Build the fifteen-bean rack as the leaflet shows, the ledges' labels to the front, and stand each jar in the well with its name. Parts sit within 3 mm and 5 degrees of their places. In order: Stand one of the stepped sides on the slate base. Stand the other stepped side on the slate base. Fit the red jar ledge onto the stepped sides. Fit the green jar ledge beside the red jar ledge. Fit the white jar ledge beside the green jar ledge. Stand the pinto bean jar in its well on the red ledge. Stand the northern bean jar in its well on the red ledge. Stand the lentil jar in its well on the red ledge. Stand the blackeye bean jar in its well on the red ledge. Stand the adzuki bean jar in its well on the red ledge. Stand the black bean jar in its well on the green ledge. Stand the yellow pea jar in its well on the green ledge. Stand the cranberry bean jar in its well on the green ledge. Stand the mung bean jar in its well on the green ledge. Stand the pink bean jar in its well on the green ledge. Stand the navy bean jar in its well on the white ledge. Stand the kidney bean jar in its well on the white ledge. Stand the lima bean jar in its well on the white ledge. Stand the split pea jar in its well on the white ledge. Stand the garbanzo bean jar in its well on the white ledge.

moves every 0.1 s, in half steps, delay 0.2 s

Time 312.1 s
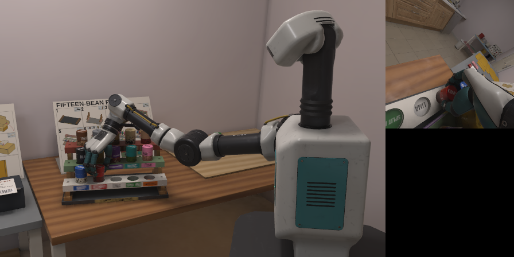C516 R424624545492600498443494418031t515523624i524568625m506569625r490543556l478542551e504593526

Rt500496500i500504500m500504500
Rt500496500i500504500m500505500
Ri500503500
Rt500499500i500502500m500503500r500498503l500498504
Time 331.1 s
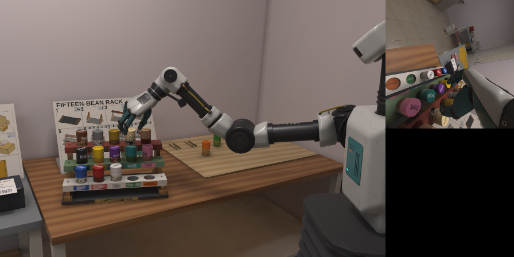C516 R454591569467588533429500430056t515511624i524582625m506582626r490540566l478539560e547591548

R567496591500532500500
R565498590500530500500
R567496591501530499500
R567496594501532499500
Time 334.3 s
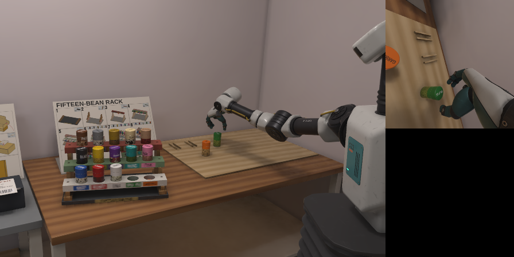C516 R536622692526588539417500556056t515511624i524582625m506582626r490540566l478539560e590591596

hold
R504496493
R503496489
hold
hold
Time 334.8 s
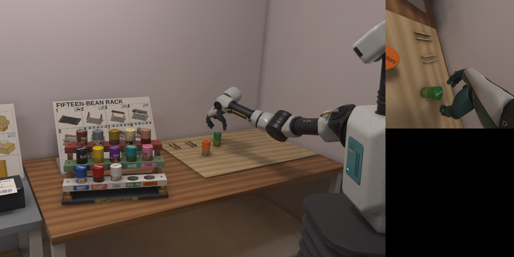C516 R536622691526588539417500556056t515511624i524582625m506582626r490540566l478539560e591591596

hold
R504512496
R503528497
R503542497
R503542497t500506500i500495500m500495500
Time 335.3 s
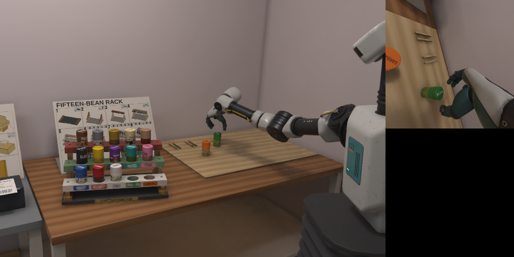C516 R536624691526588539417500556056t515511624i524582625m506582626r490540566l478539560e590592595

R503534494
R503520494i500495500m500495500
Rt500504500i500495500m500495500
R506498494t500504500i500495500m500495500
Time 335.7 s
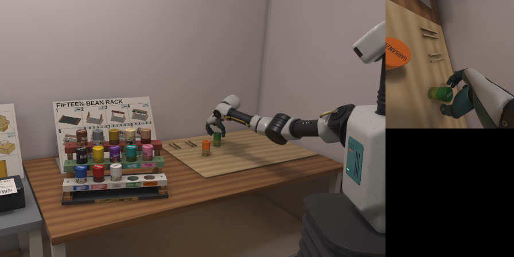C516 R536633691526588539417500556047t515516624i524578625m506578626r490540566l478539560e589594594

Rt500504500i500496500m500495500
Rt500504500i500496500m500494500
Rt500504500i500496500m500494500
Rt500501500i500496500m500499500
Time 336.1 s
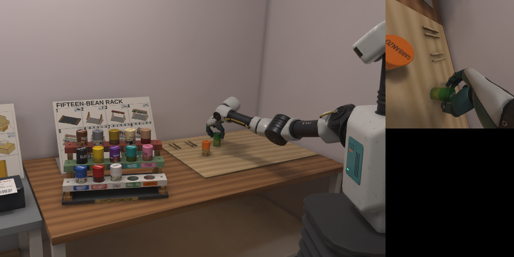C516 R536634691526588539417500556037t515520624i524572625m506572626r490540566l478539560e589595594

Rt500499500i500495500
Rt500507499i500498500m500496499
Rt501514497i499496499m500492498r500500497l501501498
Rt501512498i499498499m500494498
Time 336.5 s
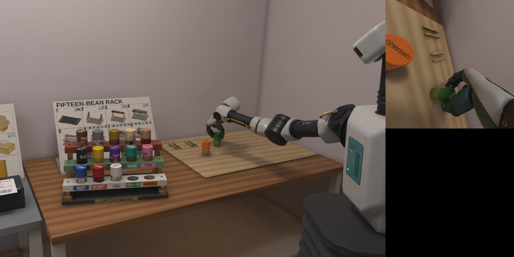C516 R536634691526588539417500556035t515519625i524569626m506570626r490540566l478539560e589594594

Rt501513498i499496499m500494498r500500497l501501497
R503484494r500500497l501500497
R503464494i499495499m500493498r500500497
R506434494t501513497r500500497l500500498
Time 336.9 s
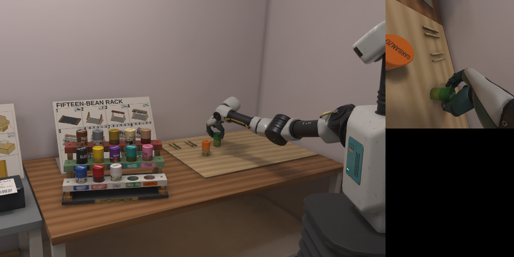C516 R536634691526588539417500556033t515522624i524569625m506569626r490540563l479540557e589594594

R506408494r500500497l500500498
R504390490i500494499l500500498
R500382486500498500500t501515496i499493498m500492497r500501498l500501498
R491388470500492500500t501517496i499492498m500491497r500501498l500501498
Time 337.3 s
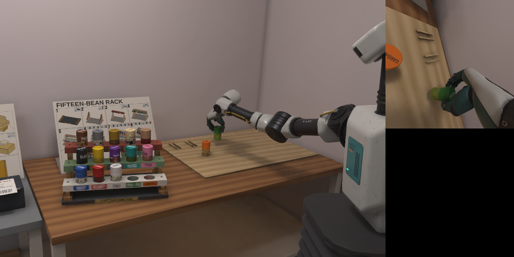C516 R535620692526588539417500556032t515522624i523569625m506569626r490540559l479540554e589589595

R475406446500484500500
R464428423500476500500r499501499l500501499
R455454407500472500500l500501499
R449472399499468499500
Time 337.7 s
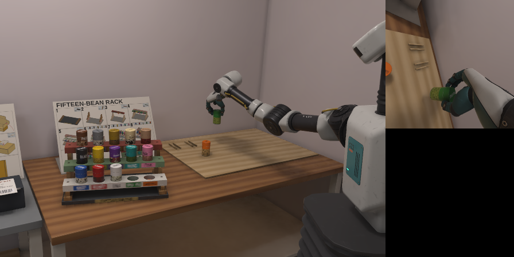C516 R531600685523588541413500549032t515522624i524569625m506569626r490541557l479541552e590586597

R446482396497468500500r500502499
R446482396497468500500
R445484395499466501500
R445484395499466501500
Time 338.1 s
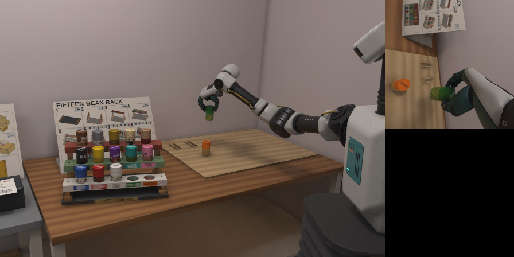C516 R520594665514588546404500529032t515522624i524569625m506569626r490542556l478542551e595589598

R446484399497468500500
R443482399497468500500
R443482399500466500500
R445482397500466500500
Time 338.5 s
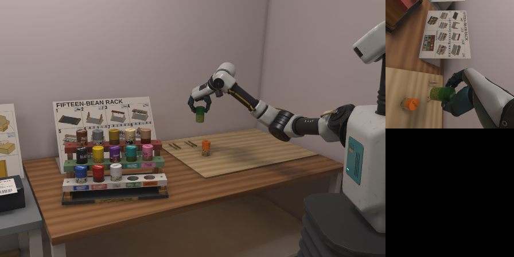C516 R509591645503588547400500506032t515522624i524569625m506569626r490543556l478542551e589593594

R446480399499468501500
R445480400499468501500
R446480402500468500500
R446480402500468500500
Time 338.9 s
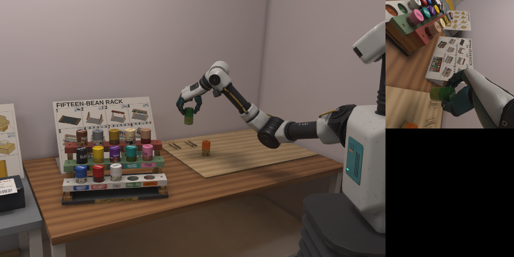C516 R496588624492588546401500483032t515522624i524569625m506569626r490543556l478542551e576597585

R446480402500468500500
R446480402500468500500
R445480400500466500500
R446480402499468501500
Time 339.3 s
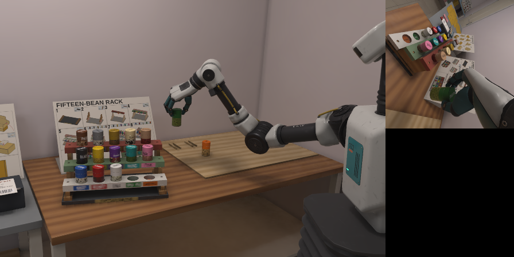C516 R485585604482588543408500461032t515522624i524569625m506569626r490543556l478542551e563597572

R445480400499468501500
R446480402500468500500
R446480402500468500500
R445480400500466500500
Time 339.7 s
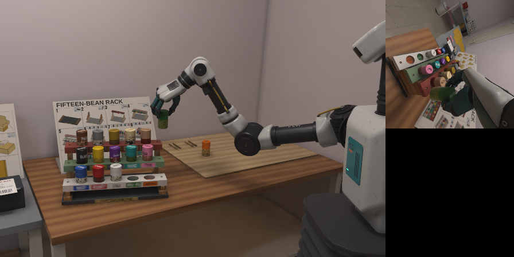C516 R472582584472588538419500441032t515522624i524569625m506569626r490543556l478542551e552593558

R446482402500468500500
R449494405499468501500
R450518409499470501500
R461552429499476501500
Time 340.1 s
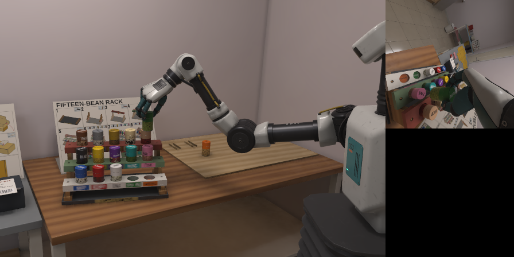C516 R461579564465589530435501424032t515522624i524569625m506569626r490543556l478542551e545585545

R477582456501486501500
R493604482501494501500
R500612494
R503602497
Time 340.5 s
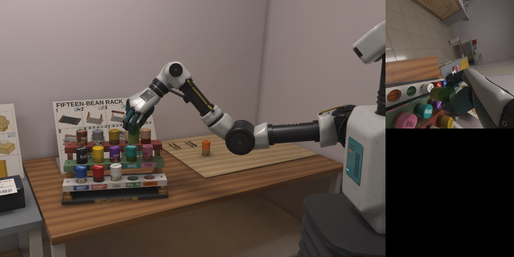C516 R453592551461588525447500415032t515522624i524569625m506569626r490543556l478542551e546593540

R503584497
R503564497t500517496
R503540497
R504522499
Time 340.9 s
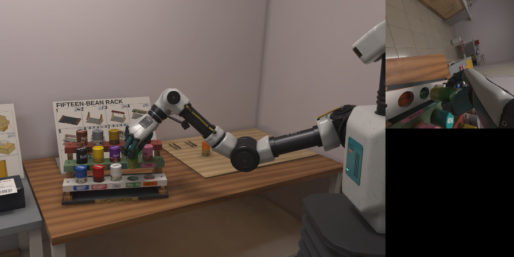C516 R453612551460588525447500415032t515522624i524569625m506569626r490543556l478542551e550604541

hold
hold
hold
hold
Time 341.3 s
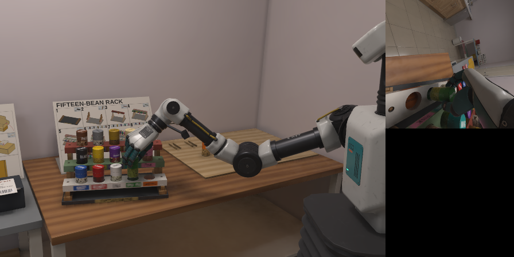C516 R453617551460588525447500415032t515522624i524569625m506569626r490543556l478542551e551606541

hold
R501496499
R501496501
hold
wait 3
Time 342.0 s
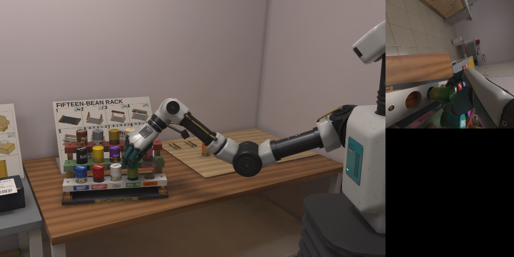C516 R453617552460588525447500415032t515522624i524569625m506569626r490543556l478542551e551606541

R501498496499500499500
R503500494
R504504496
R503506497
R503506497
R503504497
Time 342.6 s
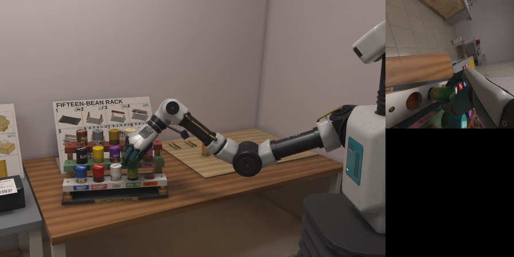C516 R453618551461589524447500415032t515522624i524569625m506569626r490543556l478542551e551606541

R503504497
R501504499
R501506499
R503506497
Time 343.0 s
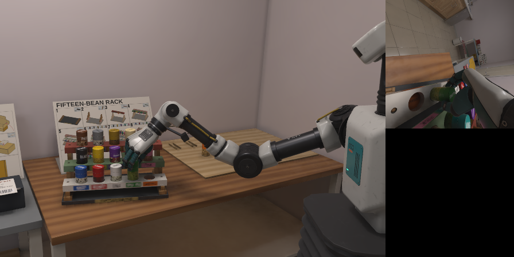C516 R453620551461589524447500415032t515522624i524569625m506569626r490543556l478542551e552607541

R503506497
R503504497
R504504499
R504504499
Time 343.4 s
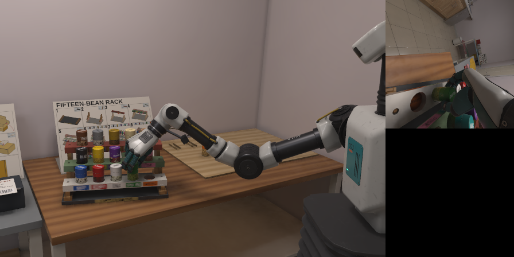C516 R453622551461589524447500415032t515522624i524569625m506569626r490543556l478542551e552608541

R501502499
hold
hold
Rt502513498i500495499m499493498
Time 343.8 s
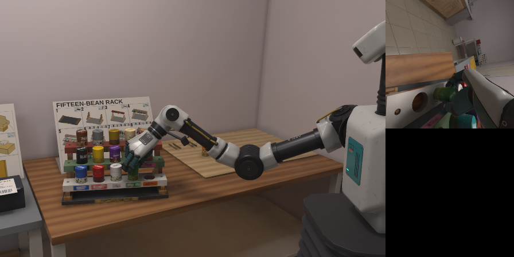C516 R453623551461589524447500415032t515522624i524569625m506569626r490543556l478542551e553608541

Rt501504499i500498499m500497499
Rt500499500i500501500m500501500
Rt500497500i500503500m501503500
Rt500496500i500505500m500505500
Rt500495500i500506500m500507500r500498504l500499504
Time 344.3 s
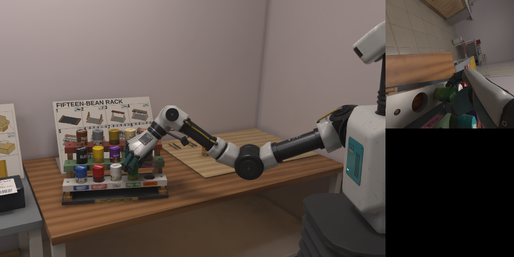C516 R453623551461589524447500415036t514520624i524570625m506571626r490543556l478542551e553608541

Rt500498500m500505500r500499504l500499503
Rm500502500r500498507l501498506
R504492499l500500503
R503474497r500500503l500500503
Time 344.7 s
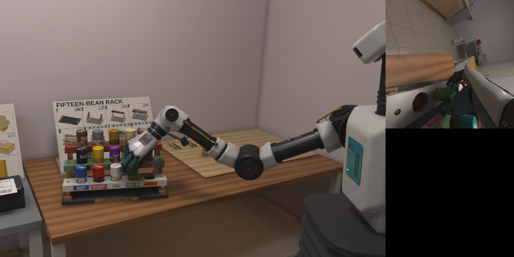C516 R453624551461589524447500415045t514517624i524576625m506577626r490541560l478540555e553609541

R501450499r500500502l500500502
R501418499r500500502
R506396500t501495500i500506500m500506499
R514386514500508500500r500500501l501500501
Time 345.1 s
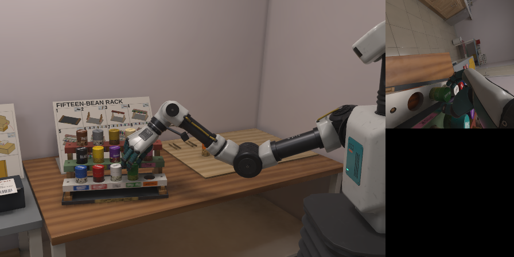C516 R453615551461589524447500415045t514517624i524576625m506577626r490541565l478540558e551604541

R525394534501516499500m500505500
R542424560501528499500t500498500l500499501
R554454579500536500500
R561480589500540500500
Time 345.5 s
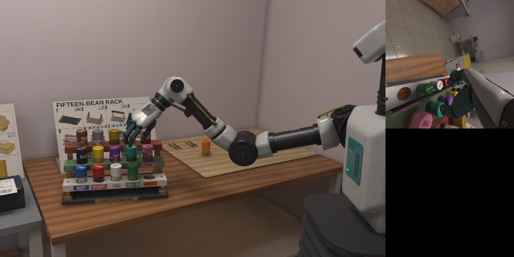C516 R458595558464589529438500421055t515512624i524582625m506583625r490541566l479539559e548596544

R561488591500540500500
R561494589501540499500l501500500
R560494587501542499500
R560494590500542500500
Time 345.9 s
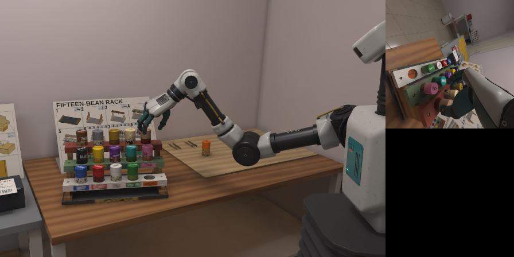C516 R470593578473589538419500442056t515512624i524582625m506583625r490541566l478539560e555602556

R560494590500542500500
R561494591503542500500
R560492590503540500500
R558492589501540499500
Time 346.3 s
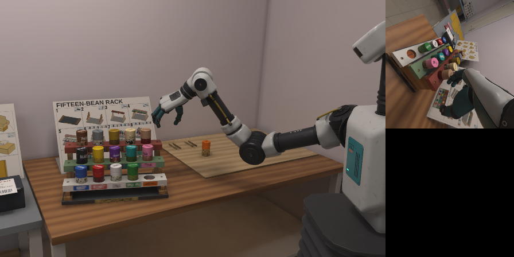C516 R482592597486589544405500469056t515512624i524582625m506583625r490541566l479539560e563604568

R558492589500540500500
R560494590500542500500
R559494593501542499500
R558492591503540500500
